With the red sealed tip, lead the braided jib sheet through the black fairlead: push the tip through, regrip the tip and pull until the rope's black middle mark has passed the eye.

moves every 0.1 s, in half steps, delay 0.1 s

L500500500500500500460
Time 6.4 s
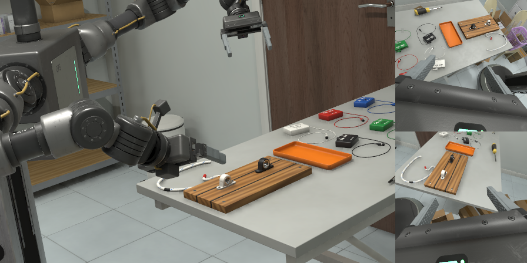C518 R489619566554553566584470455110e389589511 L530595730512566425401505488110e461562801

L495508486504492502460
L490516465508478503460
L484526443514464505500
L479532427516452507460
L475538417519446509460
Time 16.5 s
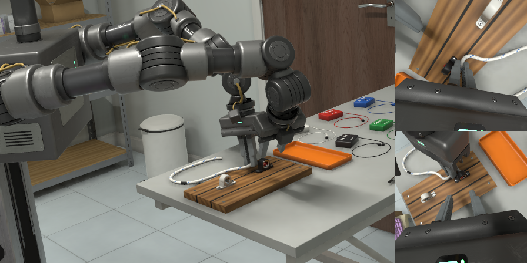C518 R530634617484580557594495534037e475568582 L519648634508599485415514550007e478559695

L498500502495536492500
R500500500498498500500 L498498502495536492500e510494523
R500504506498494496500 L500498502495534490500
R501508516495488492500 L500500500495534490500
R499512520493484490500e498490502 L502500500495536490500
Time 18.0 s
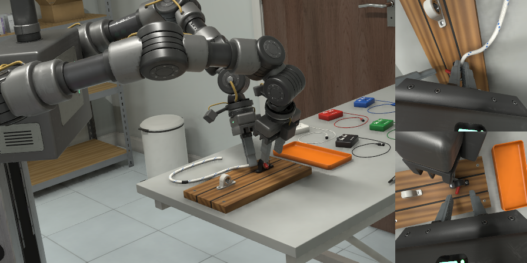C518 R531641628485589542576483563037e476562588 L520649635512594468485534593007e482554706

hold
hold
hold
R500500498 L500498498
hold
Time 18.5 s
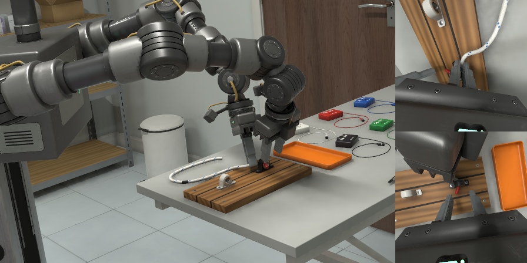C518 R531640628485589542576483563037e476562588 L520649635511594468485534593007e482554706

R498498498 L498500498
hold
hold
R500500500
hold
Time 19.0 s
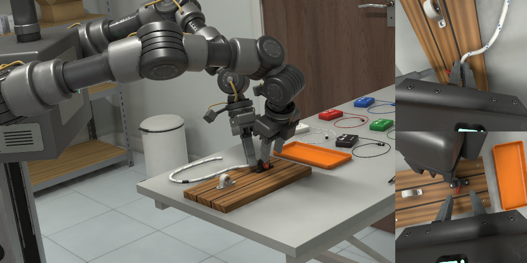C518 R531640628485589542576483563037e475562587 L520649635512594468485534593007e482554706

hold
hold
hold
hold
hold
hold
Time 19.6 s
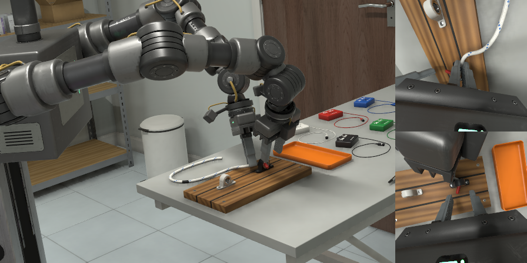C518 R531640627485589542576483563037e475562587 L520649634512594468485534593007e482554706

hold
hold
hold
hold
hold
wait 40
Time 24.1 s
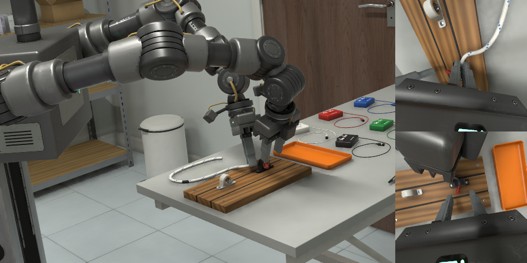C518 R531640627485589542576483563037e475562587 L520649635512594468485534593007e482554706

hold
hold
hold
hold
hold
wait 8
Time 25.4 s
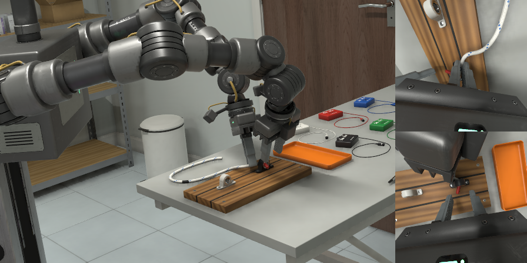C518 R531640627485589542576483563037e475562587 L520649635512594468485534593007e482554706

hold
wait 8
R498514506496500504500
R497528510493500509500
R497532514493500509500
R497528512494500506500
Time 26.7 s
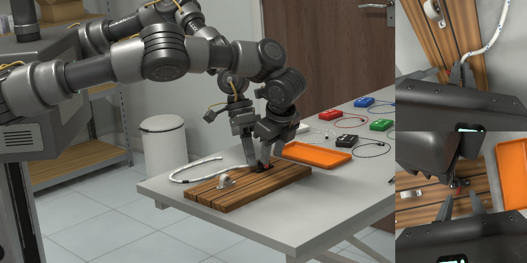C518 R531644629481590539576488564037e477565593 L520649634512594468485534593007e482554706

R495526508496500504500
R494520506
R496512504
hold
hold
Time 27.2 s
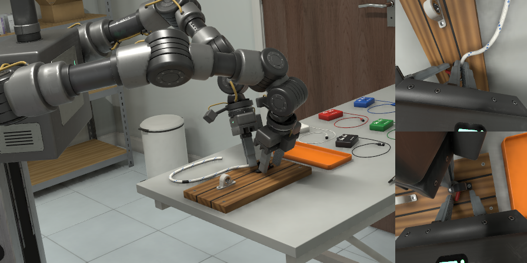C518 R530649631479590537576491564037e478568596 L520649634512594468485534593007e482554706

hold
hold
R500500500500500500463
hold
hold
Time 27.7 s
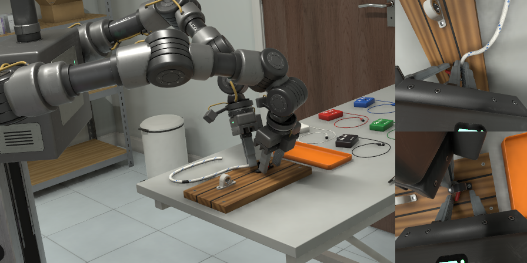C518 R530649631479590538576491564037e478568596 L520649634512594468485534593007e482554706

hold
hold
hold
hold
hold
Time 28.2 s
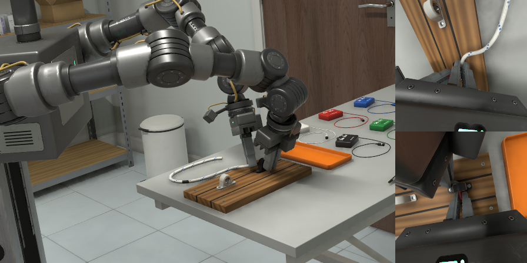C518 R530649631479590538576491564007e478568596 L520649634511594468485534593007e482554706

L502498500500500500514
hold
L500500500
hold
L498490504
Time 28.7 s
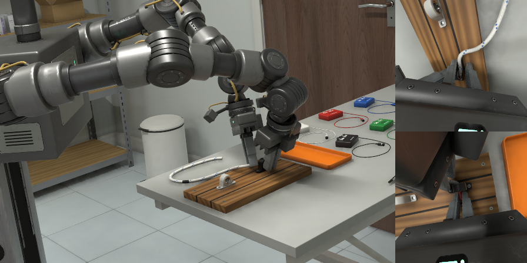C518 R530649631479590538576491564007e478568596 L520649634511594468485534593021e482554706

L495470510
R504498494500502500500 L493452522500496500500
R511494481502506500500 L490444539500486500500
R518494469502508500500e499500486 L489440551500476500500
R522494463504512502500e499502480 L490442561500468500500
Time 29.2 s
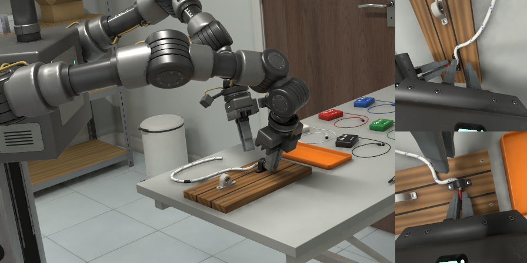C518 R532649627480590539579491561007e478568594 L518637642515594469476534591021e480544715

R519496459506516502500 L490446563500464500500
R517498453508522501500 L490448563500464500500
R515498449510530503500 L492452557500468500500
R512500445510534505500 L493462545502476502500
R514500445510534505500 L494476528502484502500
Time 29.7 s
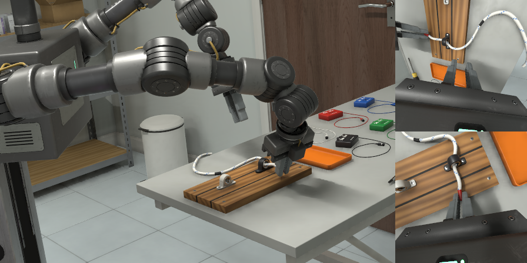C518 R536648616486586549590490543007e477571586 L516624657523594474451534580021e476533727

R514500445512534505500 L497490512
R514500443512536505500 L500498504500498500500
R514502441512536505500
R516504439512536503500
R518508435510536503500
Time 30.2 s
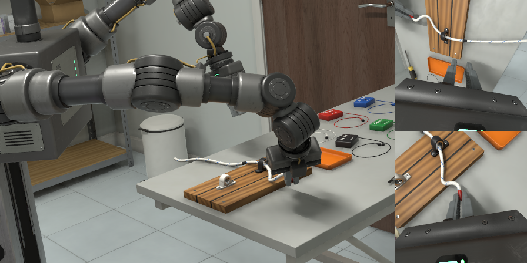C518 R540648600500580560599492511007e473576571 L515622660524594476447534578021e475531729

R518510431510536505500e488530465
R517512429512536505500e488536475
R517514429512534503500e488536477
R518516431510532503500e491532481
R516514439510530503500e493532490
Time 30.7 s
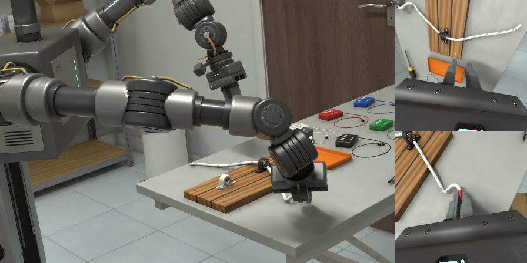C518 R545652581518573565597496477007e469584562 L515622660524594476447534578021e475531729

R513510451508524503500e496526496
R508506467504516502500
R505502486
hold
hold
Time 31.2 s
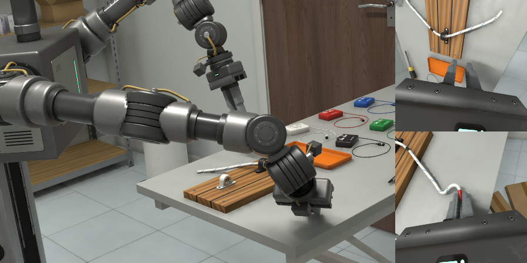C518 R547654572527571565593500462007e468589560 L515622660524594476447534578021e475531729

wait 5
R500500500500500500533
hold
R498500500
hold
hold
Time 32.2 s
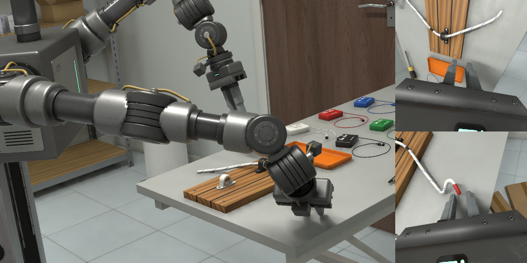C518 R547654572527571565593500462036e468589560 L515622660524594476447534578021e475531729

hold
R500496498
R495482488
R491466481
R482450477
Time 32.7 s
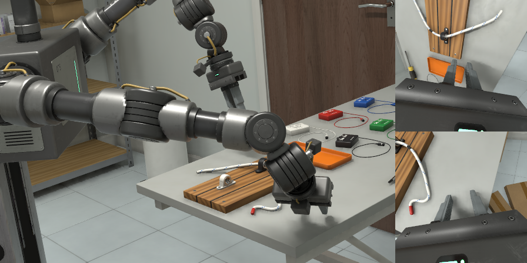C518 R546650570527571565593500462040e467587558 L515622660524594476447534578021e475531729

R475440480
R465430488
R458426497
R456428499
R460436499
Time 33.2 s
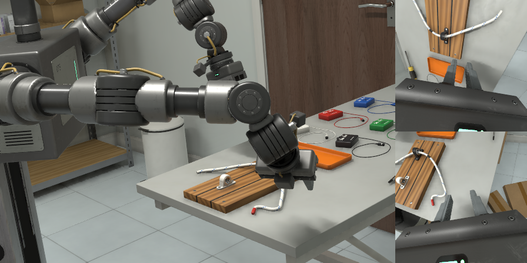C518 R537632567527571565593499462040e455574543 L515622660524594476447534578021e475531729

R468450500
R478464501
R490482501
R498494500
hold
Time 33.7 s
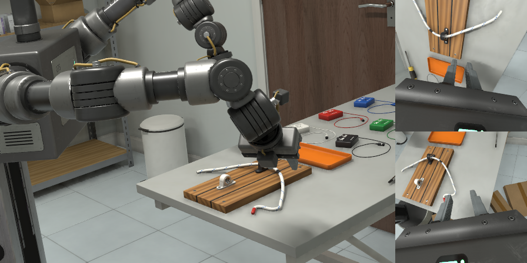C518 R532624567527571565593500462040e450569538 L515622660524594476447534578021e475531729

hold
hold
hold
hold
hold
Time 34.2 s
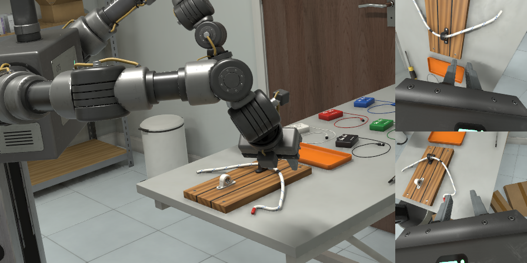C518 R532624566527571565593500462040e450569538 L515622660524594476447534578021e475531729

hold
hold
hold
hold
hold
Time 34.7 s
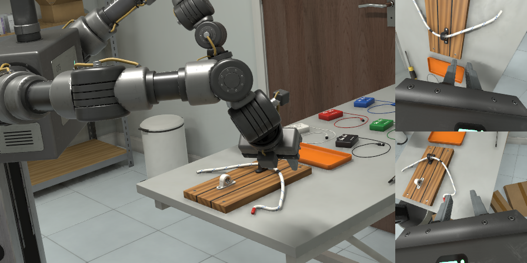C518 R532624566527571565593500462040e450569538 L515622660524594476447534578021e475531729

hold
hold
hold
hold
hold
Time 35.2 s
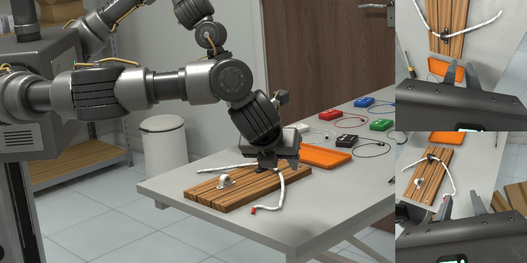C518 R532624567527571565593500462040e450569538 L515622660524594476447534578021e475531729

hold
hold
hold
hold
hold
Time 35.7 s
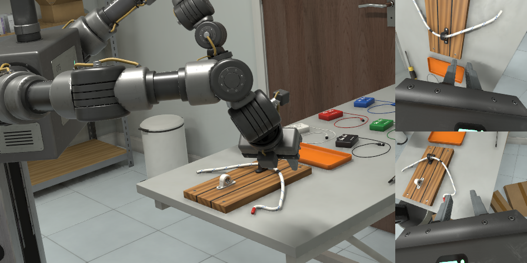C518 R532624567527571565593500462040e450569538 L515622660524594476447534578021e475531729

done
